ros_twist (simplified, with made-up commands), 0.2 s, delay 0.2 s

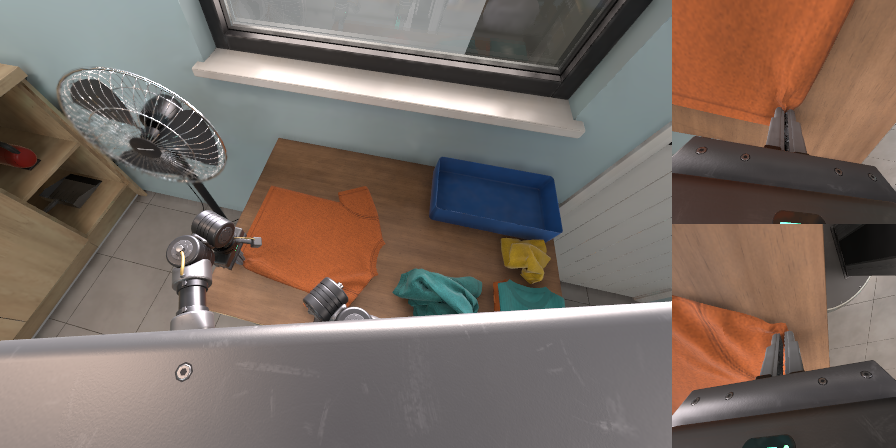R 248 11 14, 0 0 -100, -96 29 0, 5. L 434 275 14, 1 0 -100, -96 29 -1, 2. Base. Camera 113 -4 800, 48 -3 -88, -6 -100 0

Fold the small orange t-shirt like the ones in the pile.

right_twist: {linear: {x: 0.000, y: 0.000, z: 0.000}, angular: {x: 0.00, y: 0.00, z: 0.00}}
right_gripper: {position: 0.007}
left_twist: {linear: {x: 0.002, y: -0.001, z: 0.005}, angular: {x: 0.00, y: 0.00, z: 0.00}}
left_gripper: {position: 0.005}
cmd_vel: {linear: {x: 0.000, y: 0.000}, angular: {z: 0.00}}
